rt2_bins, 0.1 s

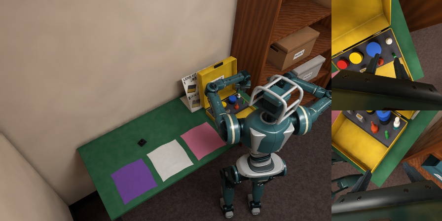R 445 -194 176, 12 42 -90, 96 -27 0, 90. L 524 -16 172, 18 -3 -98, -23 -97 -1, 41. Base. Camera -903 611 1764, 64 -2 -77, -11 -99 -7

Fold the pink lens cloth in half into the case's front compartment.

0 128 128 128 128 128 128 47 123 133 129 131 129 115 160 128 128 128
